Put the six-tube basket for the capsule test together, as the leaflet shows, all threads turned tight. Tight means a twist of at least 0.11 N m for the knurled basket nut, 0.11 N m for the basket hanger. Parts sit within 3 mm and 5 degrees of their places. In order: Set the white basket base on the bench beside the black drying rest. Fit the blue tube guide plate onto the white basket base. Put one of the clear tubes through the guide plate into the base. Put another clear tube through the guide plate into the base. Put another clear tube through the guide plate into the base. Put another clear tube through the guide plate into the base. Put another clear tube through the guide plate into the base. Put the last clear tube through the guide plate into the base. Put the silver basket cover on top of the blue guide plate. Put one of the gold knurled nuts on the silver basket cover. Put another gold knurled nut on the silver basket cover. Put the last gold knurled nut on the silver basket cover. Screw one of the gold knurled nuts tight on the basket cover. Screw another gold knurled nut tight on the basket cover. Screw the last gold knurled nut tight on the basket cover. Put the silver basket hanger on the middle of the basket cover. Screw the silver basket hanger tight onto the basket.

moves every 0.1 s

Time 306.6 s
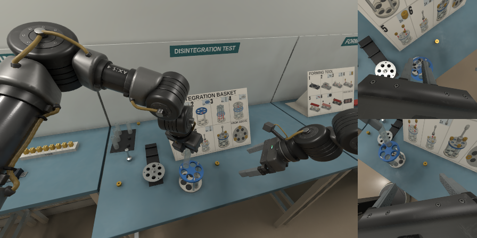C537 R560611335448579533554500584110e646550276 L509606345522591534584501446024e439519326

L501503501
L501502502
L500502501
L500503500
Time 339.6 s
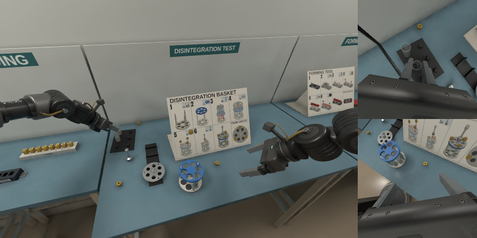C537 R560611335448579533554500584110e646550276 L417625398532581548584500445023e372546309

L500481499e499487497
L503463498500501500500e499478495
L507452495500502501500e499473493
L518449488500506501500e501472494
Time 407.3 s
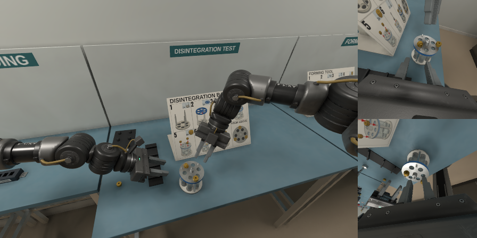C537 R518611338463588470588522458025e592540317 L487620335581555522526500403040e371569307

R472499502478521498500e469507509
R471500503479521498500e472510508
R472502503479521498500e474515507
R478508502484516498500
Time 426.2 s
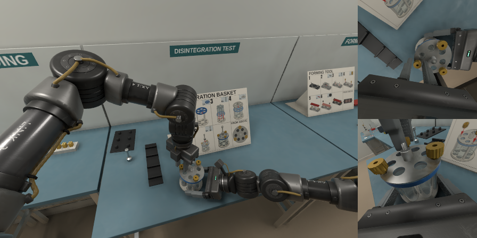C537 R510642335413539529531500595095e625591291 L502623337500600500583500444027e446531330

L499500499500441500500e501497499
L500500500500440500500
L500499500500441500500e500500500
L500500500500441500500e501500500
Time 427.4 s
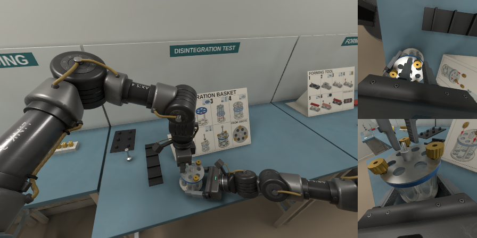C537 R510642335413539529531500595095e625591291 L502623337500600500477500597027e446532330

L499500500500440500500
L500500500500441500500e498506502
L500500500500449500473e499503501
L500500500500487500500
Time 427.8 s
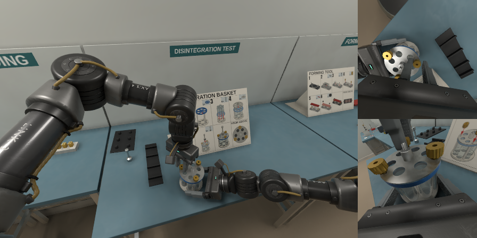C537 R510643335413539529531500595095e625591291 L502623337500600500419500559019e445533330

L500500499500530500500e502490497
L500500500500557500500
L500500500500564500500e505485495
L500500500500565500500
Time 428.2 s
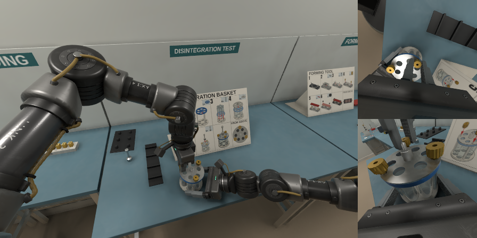C537 R510642335413539529531500595095e625591291 L502623337500600500467500594018e446529329

L499500500500566500500
L499500500500565500500e507486494
L499500500500565500500
L500500500500565500500
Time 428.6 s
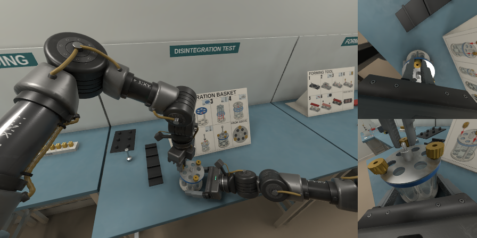C537 R510642335413539529531500595095e625591291 L502623337500600500560500580018e449523327

L500500500500565500500e508488494
L500500500500566500500
L500500500501565500500e509485492
L500500500500565500500
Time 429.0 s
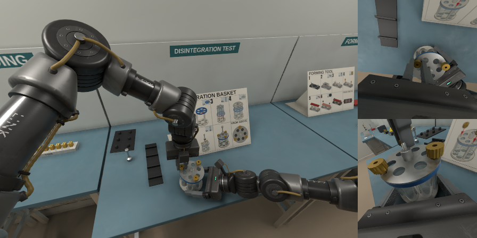C537 R510642335413539529531500595095e625591291 L502623337500600500599500515018e452518324

L500500500500564500500
L500500500500565500500e503494497
L500500500500565500500e501498499
L500500501500565500500e498501501
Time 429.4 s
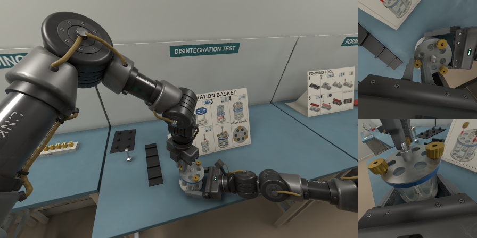C537 R510643335413539529531500595095e625591291 L502623337500600500575500434018e454516323

L500500500500565499500
L500500500500565499500e499500500
L500500500500565500500e500500500
L500500500500566500500e499502501
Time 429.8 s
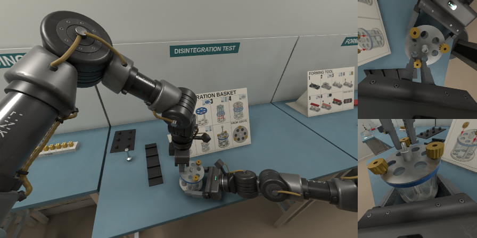C537 R510642335413539529531500595095e625591291 L502623337500600500487500401018e454515322

L500500500500565500500
L500500500500565500500e500500500
L500500500500565500500
L500500501500565500500
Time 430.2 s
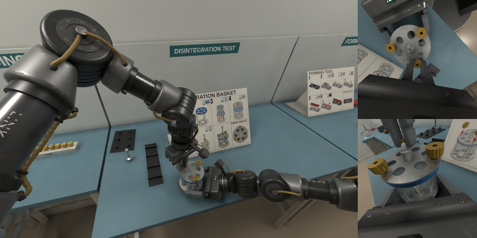C537 R510642335413539529531500595095e625591291 L502623337500600500422500437018e454515322

L500500500500562500500
L500500500500541500500
L500500500500518500500
hold
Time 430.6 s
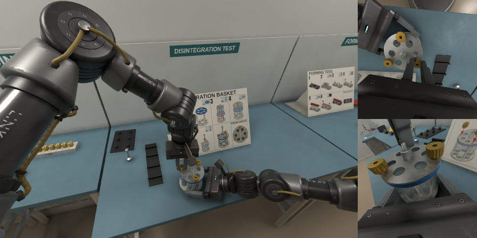C537 R510642335413539529531500595095e625591291 L502623337500600500400500490018e456512320

hold
L500500500500476500510
L500500500500452500500
L500500501500438500500
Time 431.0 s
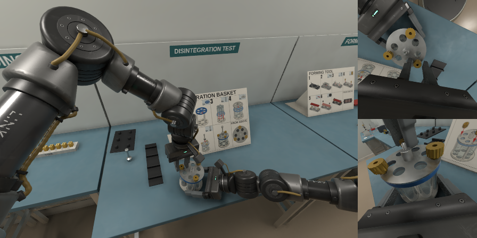C537 R510642335413539529531500595095e625591291 L502623337500600500412500453028e455514322

L499500500500436500500e492511507
L500500500500436500500
L500500500500436500500
L500500500500436500500
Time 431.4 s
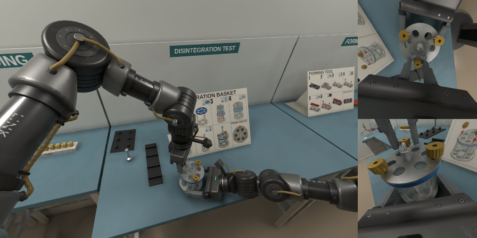C537 R510642335413539529531500595095e625591291 L502623337500600500478500402028e451519324

L500500500500436500500
L500500500500437500500e495511505
L500500500500436500500
L500500500500436500500
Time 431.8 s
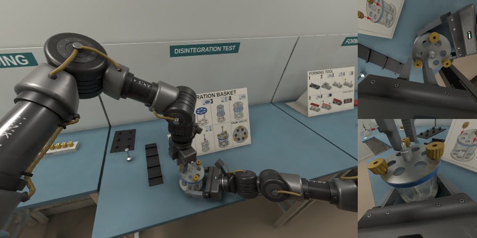C537 R510642335413539529531500595095e625591291 L502623337500600500559500420028e449523327

L500500500500436500500
L500500500500435501500
L500500499500436501500e498511504
L500500500500436500500
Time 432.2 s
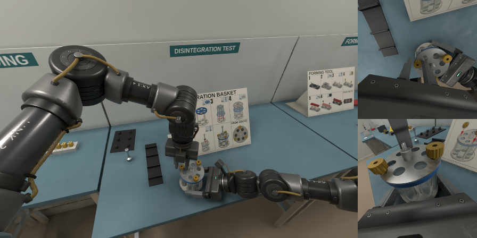C537 R510642335413539529531500595095e625591291 L502623337500600500600500493028e447529329

L500500500500436500500
L500500500500436500500e499504501
L500500500500436500500e501501500
L500500500500436500500e501497499
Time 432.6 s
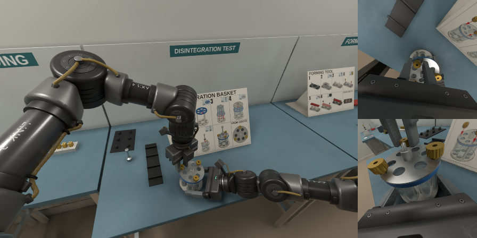C537 R510642335413539529531500595095e625591291 L502623337500600500571500571028e446531330

L500500499500436500500e500500500
L500500500500436500500e501501500
L500500500500436500500e500500500
L500500500500436500500e500500500
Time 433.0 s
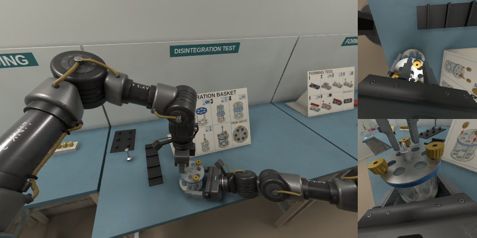C537 R510642335413539529531500595095e625591291 L502623337500600500493500600028e446532330

L500500500500436500500e501497499
L500500499499436500500e500500500
L500500500500444500472
L499500500500484500500
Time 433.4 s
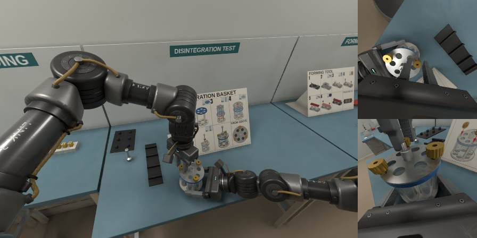C537 R510642335413539529531500595095e625591291 L502623337500600500425500566028e446532330

L500500500500529500500e502493498
L500499500500558500500
L500499500500566500500
L499499500500567500500e505484494
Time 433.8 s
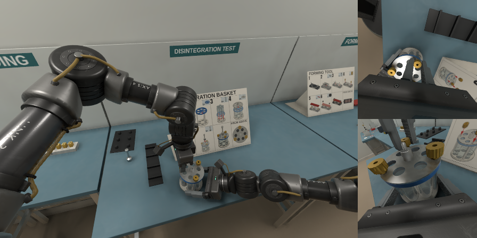C537 R510643335413539529531500595095e624591291 L502623337500600500488500599019e447529329

L499499500500567500500
L499499500500566500500
L499499500500566500500e507486494
L499499501500565500500
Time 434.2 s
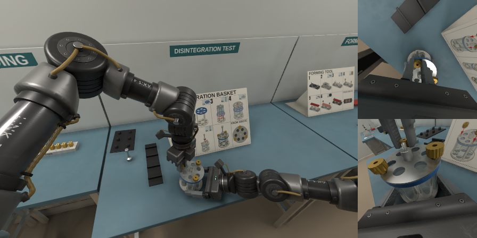C537 R510642335413539529531500595095e625591291 L502623337500600500561500579019e449523327

L499499500500565500500
L500499500501566500500e509486492
L500499501501566500500
L500499501500565500500
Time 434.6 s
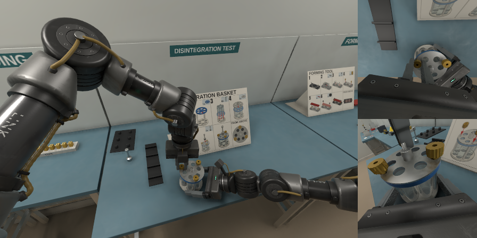C537 R510642335413539529531500595095e625591291 L502623337500600500600500492019e452518324

L500499501500565500500
L500499501500567500500e504494497
R500500500500499500500 L500499500500566500500e499500501
L500500500500566499500
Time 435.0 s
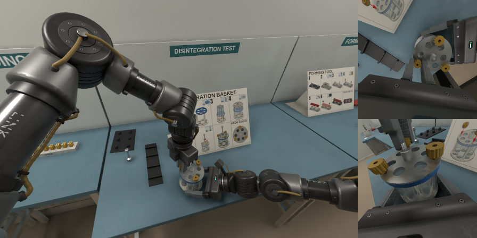C537 R510642335412539529531500595095e624591291 L502623337499600500557500418019e454516323

L500500500500566499500e498500500
L500500500500566499500
L500499500500566500500e499500500
L500499500500566500500
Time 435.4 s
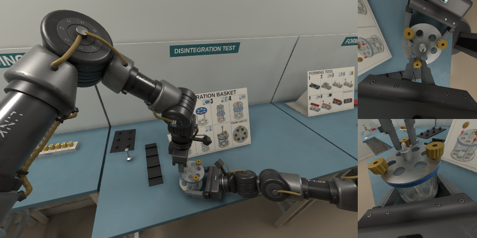C537 R510642335412539528531500595095e625591291 L502623337500600500472500404019e454515322

L500499500500566500500e498501501
L500500500500566500500
L500499500500565500500
L500499500500566500500
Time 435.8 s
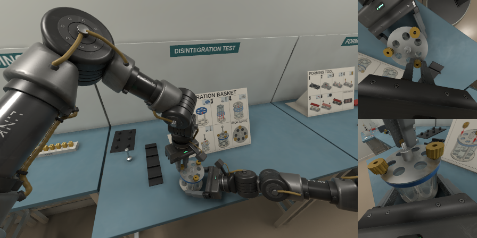C537 R510642335412539528531500595095e625591291 L502623337500600500408500461019e455514322

L500499500500561500500
L500499500500542500500
L500499500500519500500
hold
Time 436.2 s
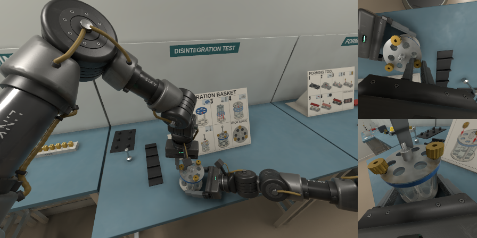C537 R510642335412539528531500595095e625591291 L502623337500600500400500508019e457512320

hold
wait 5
L500499500500475500510
L500499500500451500500
L500499500500435500500
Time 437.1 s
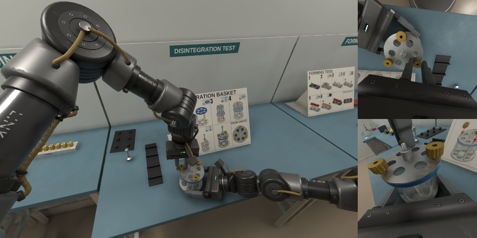C537 R510642335412539528531500595095e624591291 L502623337500600500402500478029e456513321

L499499500500435500500
L499500500500434500500
L500500500500435500500e492511507
L500500500500434500500
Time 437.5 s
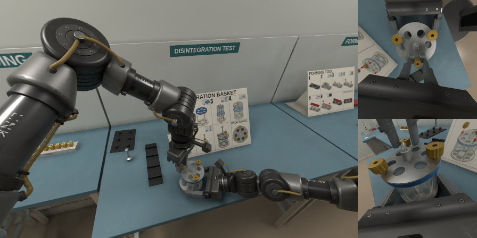C537 R510642335412539528531500595095e625591291 L502623337500600500455500411029e451518324

L500500500500435500500
L500500499500434500500
L500500500500435501500
L500500500500435501500e497511504
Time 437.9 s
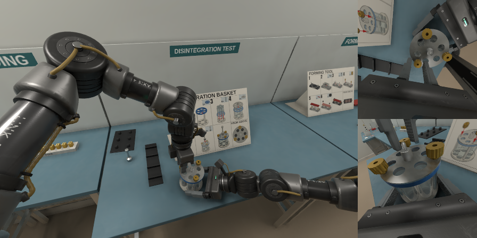C537 R510643335412539528531500595095e625591291 L502623337500600500530500405029e449524327

L500500500500434500500
L500500500501434500500
L500500500500434500500
L500500499500434500500e497512504
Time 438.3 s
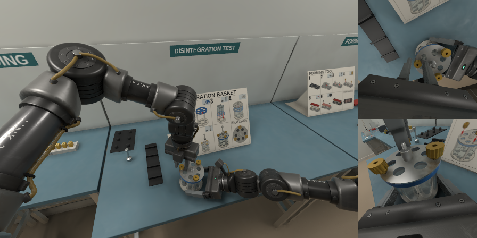C537 R510642335412539528531500595095e625591291 L502623337500600500596500473029e447528329

L500500500500434500500
L500500500500434501500e500503501
L500500500500435500500e502500500
L500500499500434500500
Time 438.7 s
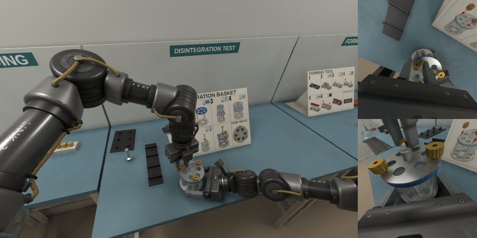C537 R510642335412539528531500595095e625591291 L502623337500600500582500557029e446531329

L499500499500434500500e500500500
L499500500500433500500
L500499501500434500500e502497499
L501500500499434500500e500500500
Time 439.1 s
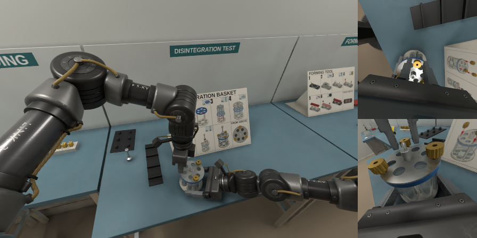C537 R510642335412539528531500595095e625591291 L502623337500600500518500598029e446532330

L500500500500434500500e501496499
L500500499500434500500e500500500
L499500499500442500471
L500500500500483500500
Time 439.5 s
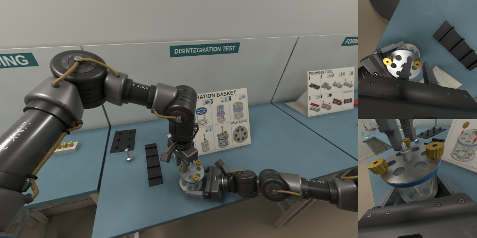C537 R510642335412539528531500595095e624591291 L502623337500600500429500571029e446532330

L500500500500529500500e502493498
L500500500500559500500
L500500500500565500500e505485495
L500500500500566500500
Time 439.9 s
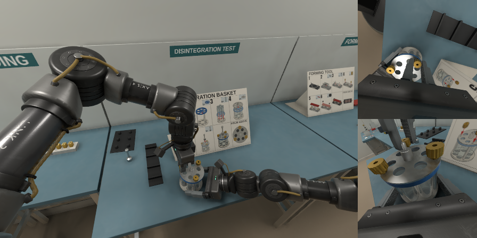C537 R510643335412539529531500595095e624591291 L502623337500600500478500597019e447529329

L500500500500566500500
L500500500500566500500e506485494
L500500500500567500500
L500500500500566500500
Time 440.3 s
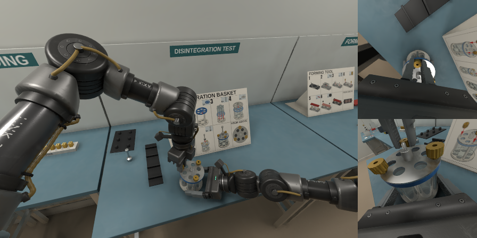C537 R510643335412539529531500595095e625591291 L502623337500600500553500585019e449523327

L500500500500565500500e507486493
L500500500500566500500
L500500500500566500500
L500500500500567500500e508488493
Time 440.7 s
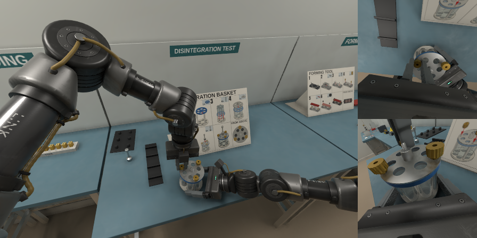C537 R510642335412539528531500595095e625591291 L502623337500600500600500502019e452518324

L500500500500566500500
L500500500500566500500e503494497
L500500500500566499500e499500500
L500500500500565499500e498500500
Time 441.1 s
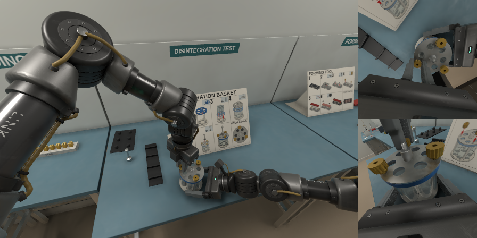C537 R510642335412539528531500595095e624591291 L502623337500600500572500431019e454516323

L500500500500565499500e498502501
L500500500500566500500
L500500500500566500500e499501501
L500500500500567500500
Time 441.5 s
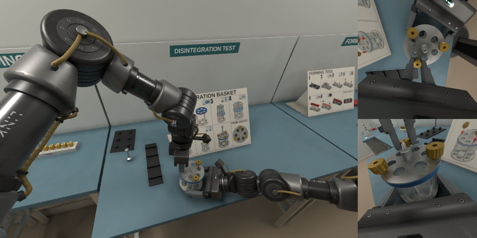C537 R510642335412539528531500595095e625591291 L502623337500600500482500402019e454515322

L500500500500566500500e498502502
L500500500500566500500
L500500500500566500500
L500500500500566500500
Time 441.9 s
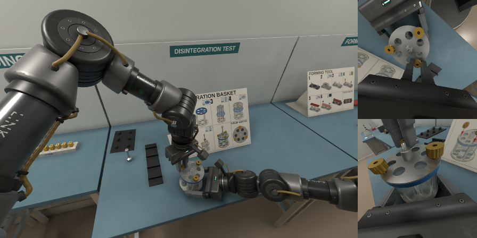C537 R510643335412539528531500595095e625591291 L502623337500600500413500451019e455515322

L500500500500562500500
L500500500500541500500
L500500500500518500500
hold
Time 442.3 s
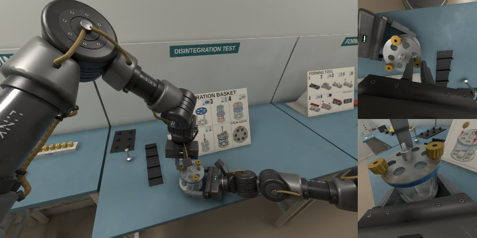C537 R510643335412539528531500595095e624591291 L502623337500600500400500508019e457512320

hold
hold
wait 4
L500501500500476500510
L500501500500451500509
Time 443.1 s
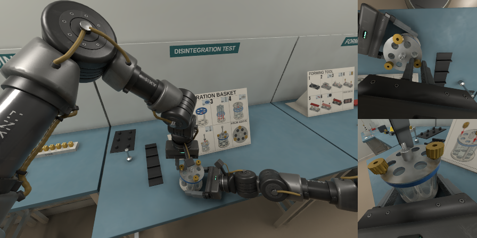C537 R510643335412539528531500595095e624591291 L502623337500600500400500490019e457512320

L500501500500435500500
L500501501500434500500
L500501500500433500500
L500501500500433500500e491512507
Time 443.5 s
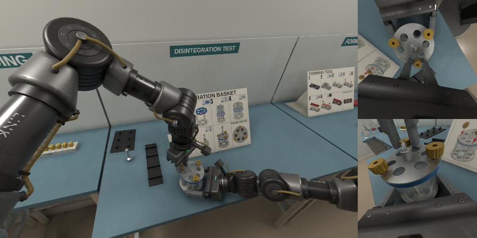C537 R510643335412539528531500595095e625591291 L502624337500600500445500417028e453518324

L500500500500434500500
L500499500500434500500
L500500500500434500500
L500500500500435500500
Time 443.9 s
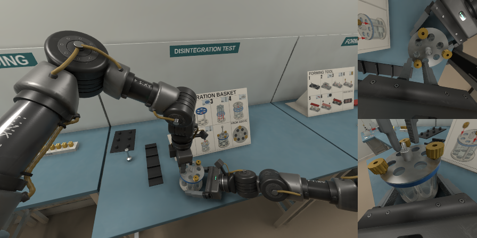C537 R510642335412539528531500595095e625591291 L502623337500600500519500402028e449523326

L500500500500435500500e495512505
L500500500500434500500
L500500500500433501500
L500500499500434501500
